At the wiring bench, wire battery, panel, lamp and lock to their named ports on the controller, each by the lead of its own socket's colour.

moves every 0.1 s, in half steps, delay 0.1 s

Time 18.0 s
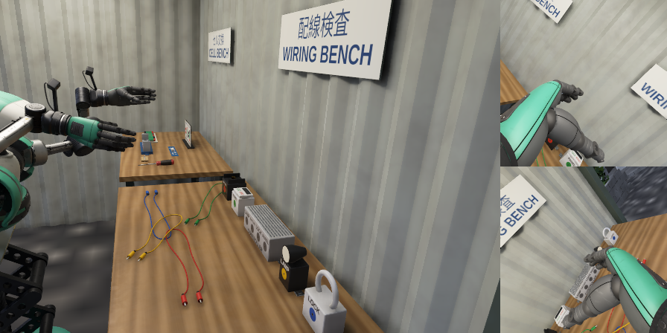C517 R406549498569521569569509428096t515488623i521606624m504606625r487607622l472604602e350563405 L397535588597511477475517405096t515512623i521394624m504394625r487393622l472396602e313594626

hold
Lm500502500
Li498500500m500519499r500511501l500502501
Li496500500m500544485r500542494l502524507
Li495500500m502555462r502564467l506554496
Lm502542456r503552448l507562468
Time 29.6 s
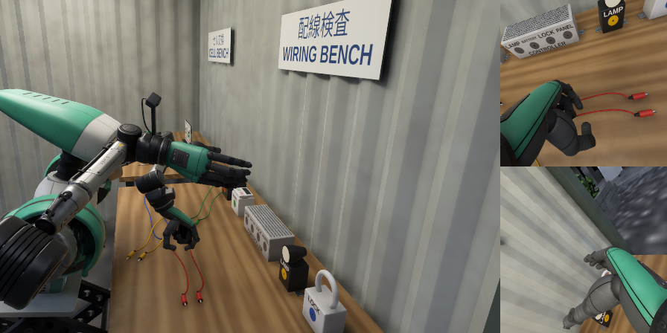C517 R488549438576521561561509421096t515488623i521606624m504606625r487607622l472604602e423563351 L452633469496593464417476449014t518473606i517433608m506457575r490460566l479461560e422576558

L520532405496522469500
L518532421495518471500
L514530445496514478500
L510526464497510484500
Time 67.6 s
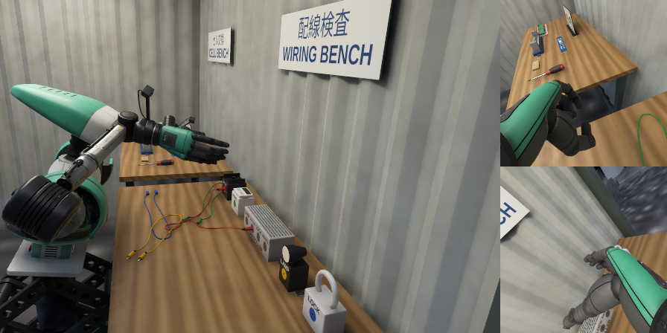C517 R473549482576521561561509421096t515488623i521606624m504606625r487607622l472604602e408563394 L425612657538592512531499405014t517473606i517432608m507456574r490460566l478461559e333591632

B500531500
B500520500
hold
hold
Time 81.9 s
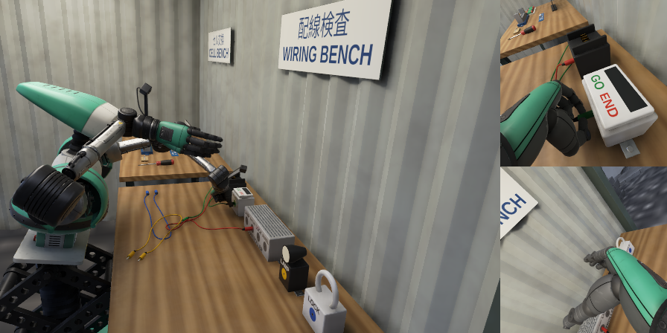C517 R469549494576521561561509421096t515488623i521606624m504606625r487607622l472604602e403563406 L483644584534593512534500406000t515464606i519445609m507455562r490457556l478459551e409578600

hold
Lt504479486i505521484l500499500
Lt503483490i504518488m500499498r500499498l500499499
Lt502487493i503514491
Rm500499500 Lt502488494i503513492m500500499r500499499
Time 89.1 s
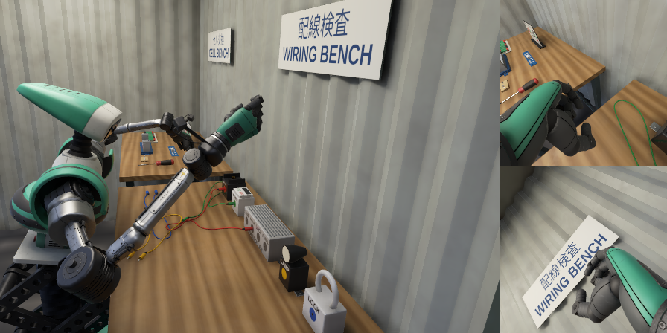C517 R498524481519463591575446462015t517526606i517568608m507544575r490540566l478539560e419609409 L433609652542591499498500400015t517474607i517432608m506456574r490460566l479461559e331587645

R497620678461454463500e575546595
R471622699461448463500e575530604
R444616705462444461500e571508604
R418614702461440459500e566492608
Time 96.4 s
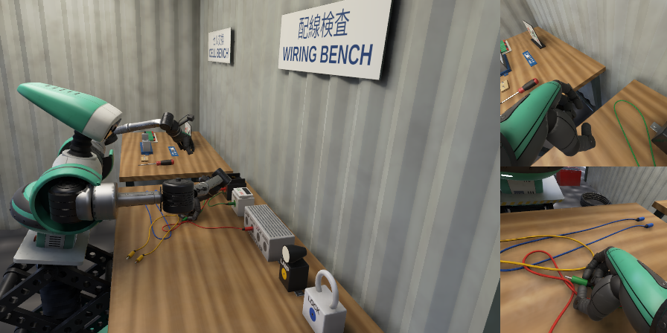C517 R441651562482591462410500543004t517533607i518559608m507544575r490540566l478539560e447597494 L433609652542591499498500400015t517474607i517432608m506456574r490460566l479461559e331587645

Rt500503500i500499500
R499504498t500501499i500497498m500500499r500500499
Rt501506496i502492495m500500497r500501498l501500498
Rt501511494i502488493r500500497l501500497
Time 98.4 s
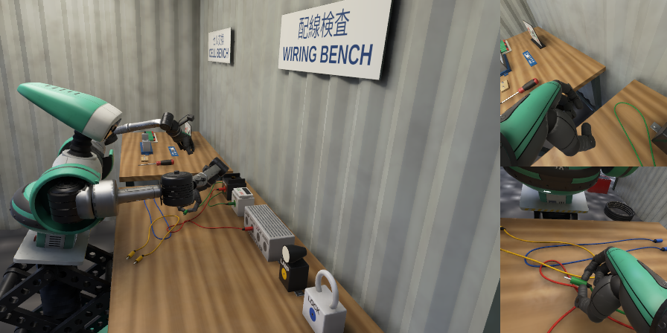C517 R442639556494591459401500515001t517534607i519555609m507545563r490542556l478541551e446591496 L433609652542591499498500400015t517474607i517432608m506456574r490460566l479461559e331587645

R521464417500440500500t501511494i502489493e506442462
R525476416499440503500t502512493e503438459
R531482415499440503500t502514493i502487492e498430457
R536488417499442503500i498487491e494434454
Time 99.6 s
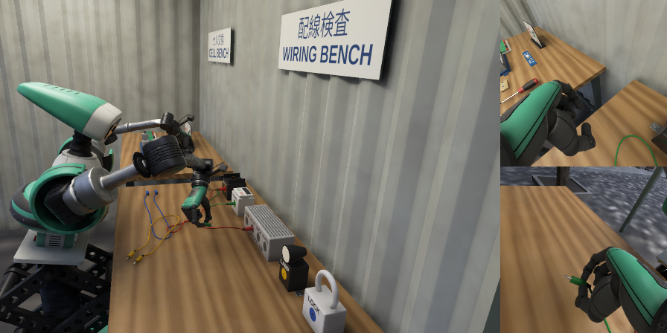C517 R467631511534592482453500412000t517535607i520555609m507545563r490543556l478542551e443559468 L433609652542591499498500400015t517474607i517432608m506456574r490460566l479461559e331587645

R572518446499440503500
R575520452499440503500e496516425
R577524457500440500500
R572528464500446500500
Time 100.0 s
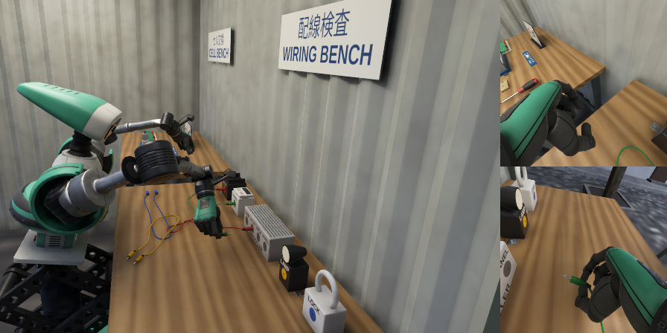C517 R483635500537593499497500400000t517535607i520555609m507545563r490543556l478542551e442561451 L433609652542591499498500400015t517474607i517432608m506456574r490460566l479461559e331587645

R563528475500452500500e495524447
R548526489500462500500e500532458
R533522496500472500500e504538467
R518514500500484500500e504528480
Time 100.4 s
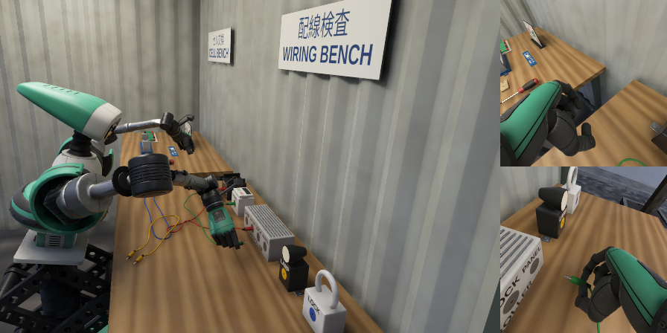C517 R494640496535593509525500403000t517535607i520555609m507545563r490543556l478542551e441565443 L433609652542591499498500400015t517474607i517432608m506456574r490460566l479461559e331587645

Rt503512493i501488492
R500502500t503508496i500492495
Rt503506497i500493496
hold
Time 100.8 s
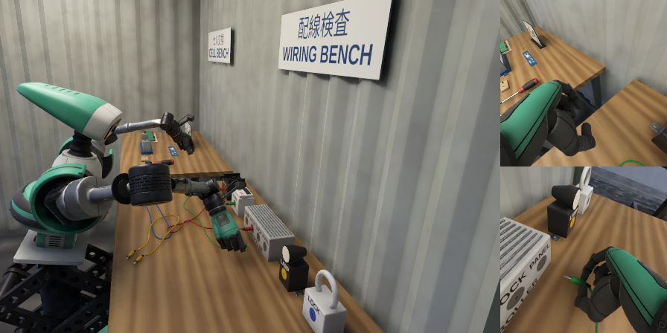C517 R496642496534593512532500405000t518535607i520555609m507545563r490543556l478542551e442569441 L433609652542591499498500400015t517474607i517432608m506456574r490460566l479461559e331587645

Ri501494496
Rt501507497
hold
hold
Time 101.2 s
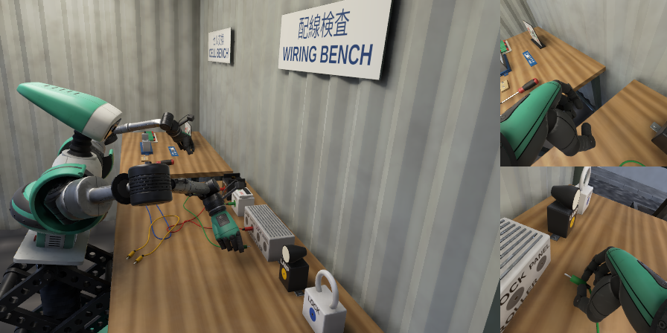C517 R496642496535593512532500405001t519534607i519555609m507545563r490543556l478542551e442569441 L433609652542591499498500400015t517474607i517432608m506456574r490460566l479461559e331587645

hold
hold
R523502502501492497500e505518496
R546506505502486495500e507528490
R555508505502486495500
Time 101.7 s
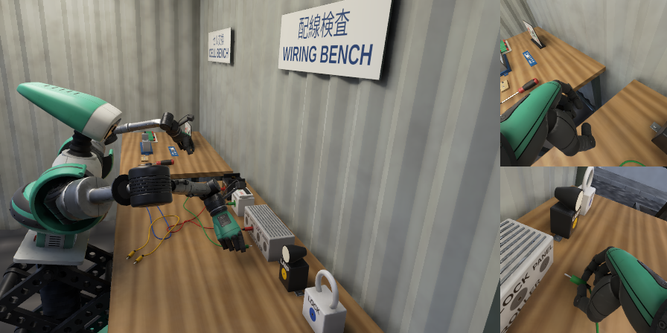C517 R500642496535593514536500407001t519534607i519555609m507545563r490543556l478542551e442571440 L433609652542591499498500400015t517474607i517432608m506456574r490460566l479461559e331587645

R547504507500490496500t501508496i502492495
R527500505t501509496i502491495
Rt501510495i502491494
hold
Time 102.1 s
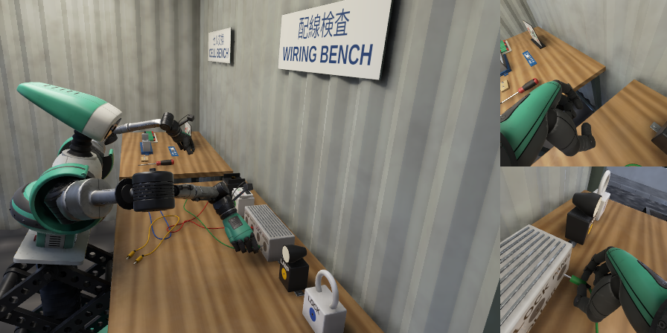C517 R507643497536592515540499408001t519534607i519555609m507545563r490543556l478542551e443573441 L433609652542591499498500400015t517474607i517432608m506456574r490460566l479461559e331587645

Rt500507497i500493496
hold
hold
hold
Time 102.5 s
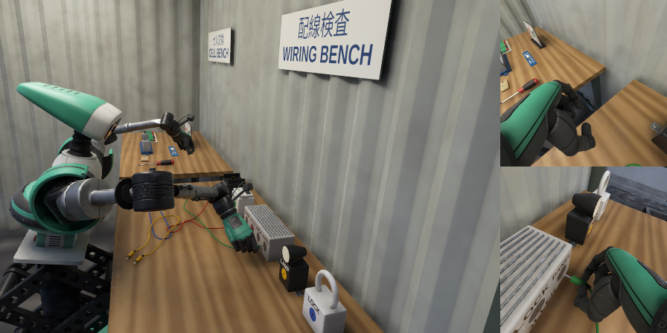C517 R507643497536592515540499408001t518534607i518555609m507545563r490543556l478542551e443573441 L433609652542591499498500400015t517474607i517432608m506456574r490460566l479461559e331587645

R502500499
R506502499
R509502500
R510502502
R509500505
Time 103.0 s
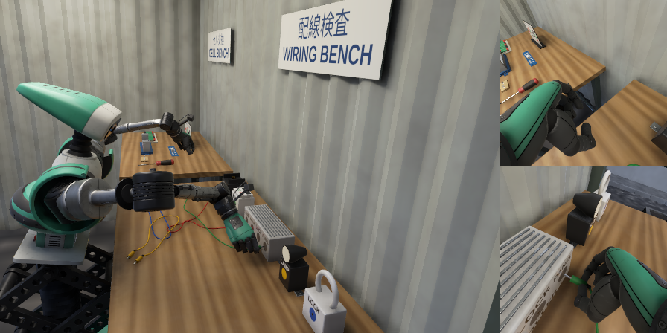C517 R508643497537592515540499408001t518534607i518555609m507545563r490543556l478542551e444573442 L433609652542591499498500400015t517474607i517432608m506456574r490460566l479461559e331587645

R509500505
R506498504
Ri501493496
Rt502508496i502491495
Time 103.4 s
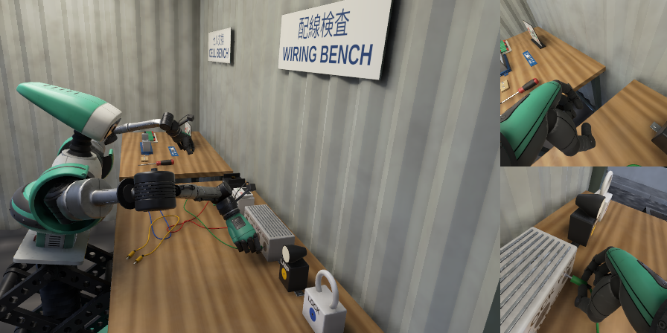C517 R509643498536592515540499408001t517534607i518555609m507545563r490543556l478542551e444573443 L433609652542591499498500400015t517474607i517432608m506456574r490460566l479461559e331587645

Rt502510495i502490494
R503500501t502511494i503489493
Rt503517490i504483489m500500501r500500501
R506500499502504499500t504525483i506477481
R510498502500508500500
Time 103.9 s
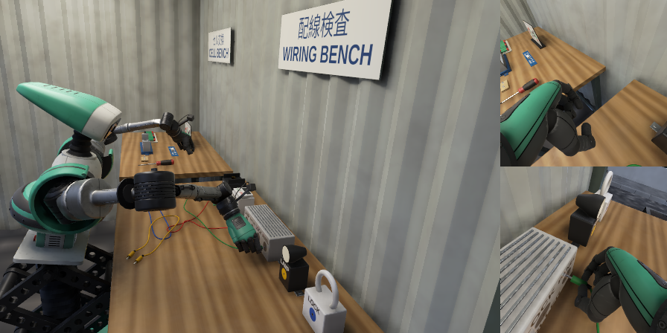C517 R509643498537592515540499408000t517535606i518555609m507545563r490543556l478542551e444573443 L433609652542591499498500400015t517474607i517432608m506456574r490460566l479461559e331587645

R514498507500512500500t504526482i506476480r500500499
R519498509499516498500m500500499
R525498511501518497500
R525498511502514499500
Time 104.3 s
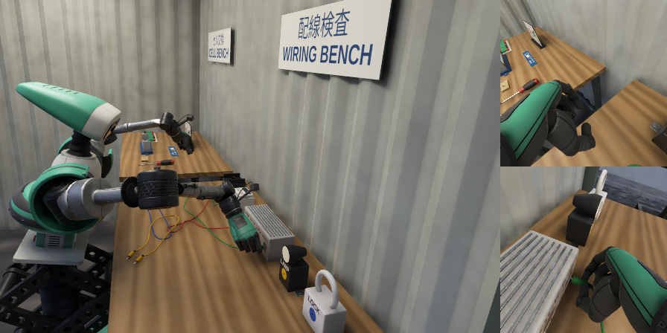C517 R511643498538592512532499405000t515536606i518555609m507545563r490543556l478542551e445574446 L433608652542591499498500400015t517474607i517432608m506456574r490460566l479461559e331587645

R527498510502510499500
R524500509
R520500506
hold
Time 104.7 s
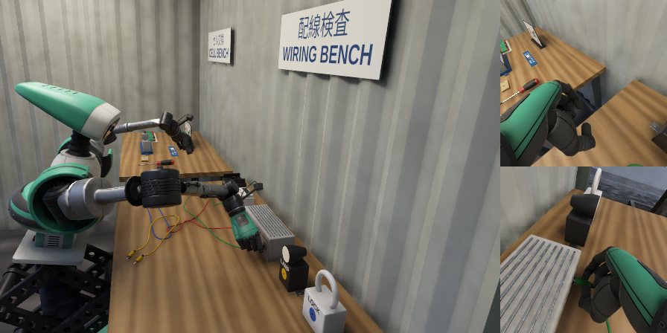C517 R512643499539592510526500403000t512536605i518556609m507545563r490543556l478542551e447574450 L432608652542591499498500400015t517474607i517432608m506456574r490460566l479461559e331587645

hold
hold
R516502501
R517502499
hold
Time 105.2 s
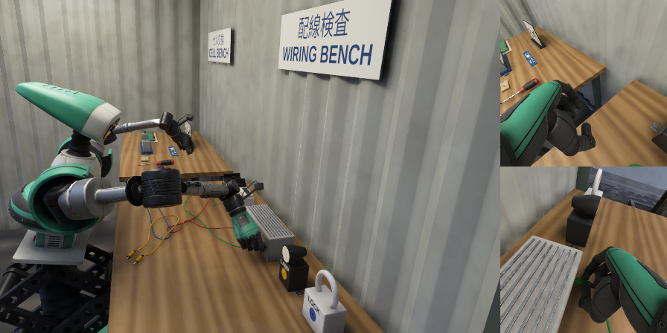C517 R513643499539592510526500403000t512536605i518555609m507545563r490543556l478542551e447574450 L432608652542591499498500400015t517474607i517432608m506456574r490460566l479461559e331587645

R513502500500498500500
R508500498500490500500
R503500496500482500500
R499500494500482500500
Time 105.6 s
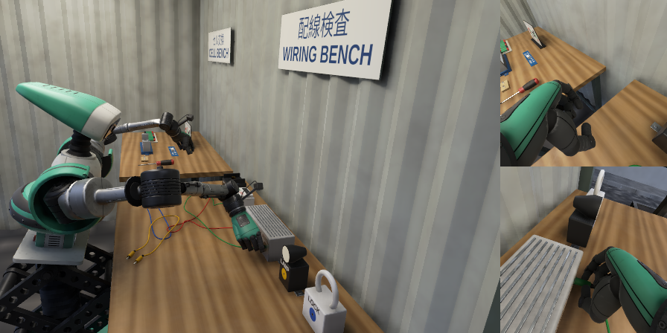C517 R513643499538592512530500405000t513536606i519555609m507545563r490543556l478542551e447574449 L433609652542591499498500400015t517474607i517432608m506456574r490460566l479461559e331587645

R499498494500486500500
hold
R500498496
hold
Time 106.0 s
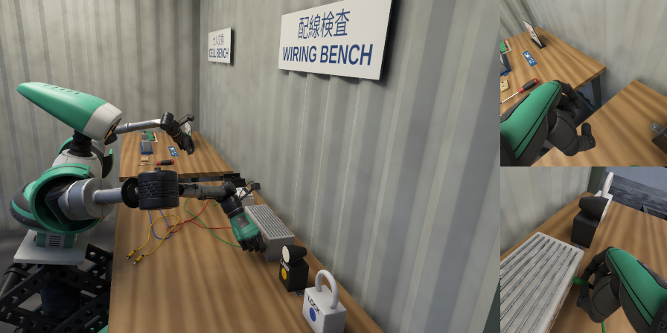C517 R512643499537592514537499407000t515536606i518555609m507545563r490543556l478542551e445574445 L433609652542591499498500400015t517474607i517432608m506456574r490460566l479461559e331587645

hold
R503498496t504520488i505481486
Rt501507497i501493496
Rt500499500i500501500
R502498495t500499500
R500492496t501498500i500502500
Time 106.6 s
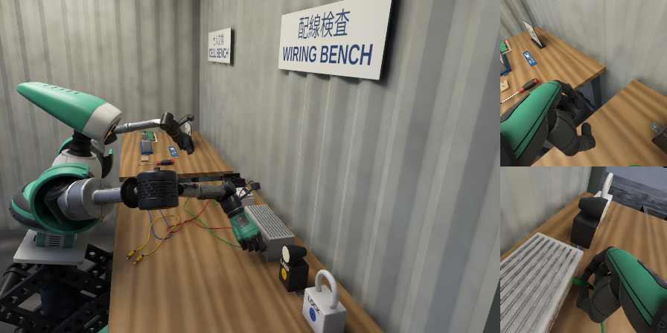C517 R512642499537592514537499407002t515534607i518556609m507545563r490543556l478542551e445574445 L433609652542591499498500400015t517474607i517432608m506456574r490460566l479461559e331587645

R497482493t501498499i500502499
R488472493500510500500t501495499i499507499m500500502r500499501l500499501
R475466494500522500500t501490499i499511499m500499506r500499502l500500503
R457464498502536499500t501492500m500498507r500498506l500499504
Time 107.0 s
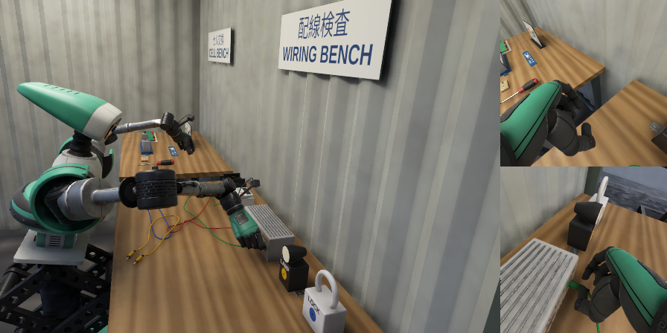C517 R510638497538592512531499405011t516528606i518563608m507544565r490542557l478541552e444572445 L433609652542591499498500400015t517474607i517432608m506456574r490460566l479461559e331587645

R442462498502546499500t501498500m500499507r500499504l501497504e499478522
R427466499499556498500m500500506r500498504l501498505
R418470499499560498500r500498503l501500503
R411478499500562500500r500499503l500501503e498474534
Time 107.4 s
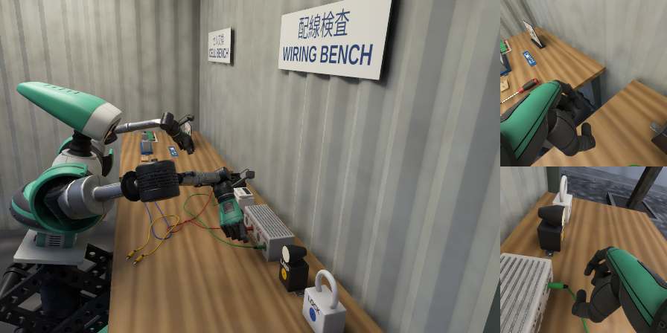C517 R499632497541591500501500400015t517526606i517568608m507543572r490540562l478539557e444569448 L433609652542591499498500400015t517474607i517432608m506456574r490460566l479461559e331586645

R410482500501562502500l500500502e491456542
R410486500500564500500r500500502e486450542
R408490501500564500500r500500502e488464532
R407494499500564500500r500501501e493480519
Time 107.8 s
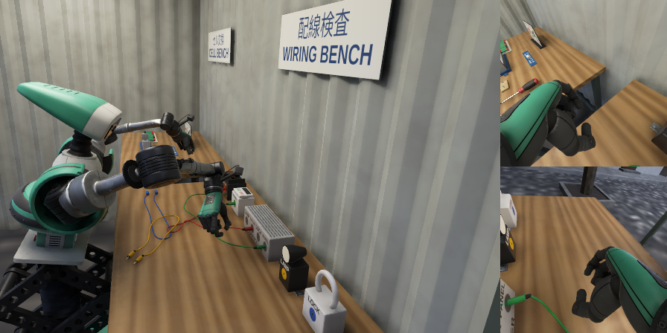C517 R481628497538591484460501408015t517526606i517568608m507544574r490539565l478539559e443562455 L433609652542591499498500400015t517474607i517432608m506456574r490460566l479461559e331587645

R409498498501562502500r500501501l501500500e496492506
R409500498500562500500
R409504498500564500500
R409506498500564500500
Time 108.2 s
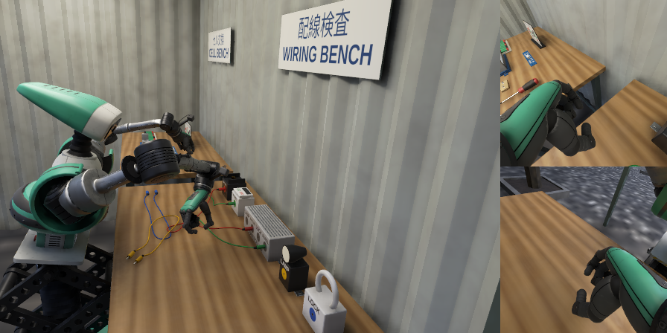C517 R462628496529591469426501433015t517526606i517568608m507544574r490540566l479539560e442559457 L433609652542591499498500400015t517474607i517432608m506456574r490460566l479461559e331587645

R409510498501564502500
R408514497501564502500
R409516494503564501500
R411522493502564499500
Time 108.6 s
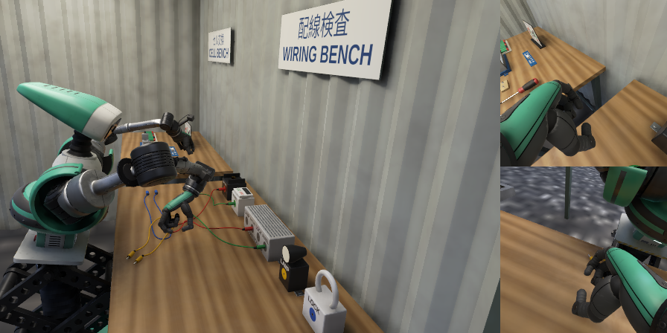C517 R444630496513591460405501470015t517526606i517568608m507544574r490540566l479539560e441559452 L433609652542591499498500400015t517474607i517432608m506456574r490460566l479461559e331587645

R414528491500562500500
R426534488501558502500e493540433
R440538486501552502500e494556426
R460536486503540501500e494560435
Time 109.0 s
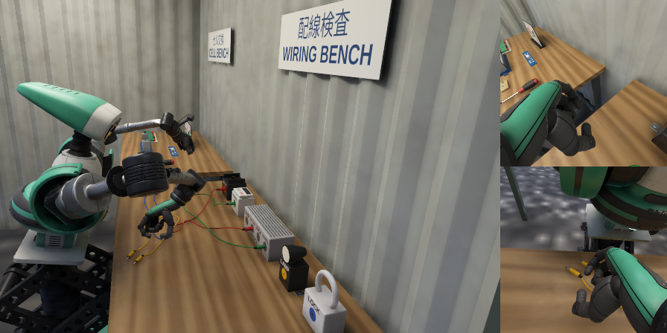C517 R428636494497591458400501510015t517526606i517568608m507544574r490540566l479539560e439563441 L433609652542591499498500400015t517474607i517432608m506456574r490460566l479461559e331587645

R477528489501528502500e493550448
R490516493500514500500e496530473
R496508497500506500500e499516487
Re498500496
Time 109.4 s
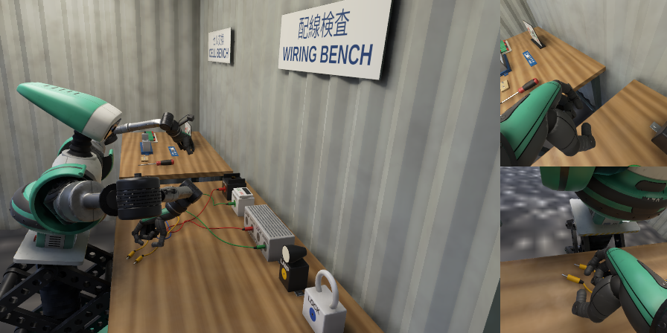C517 R423641492489591459404501526015t517526606i517568608m507544574r490540566l479539560e438573431 L433609652542591499498500400015t517474607i517432608m506456574r490460566l479461559e331587645

hold
hold
R500498500
R499502498
R495510494
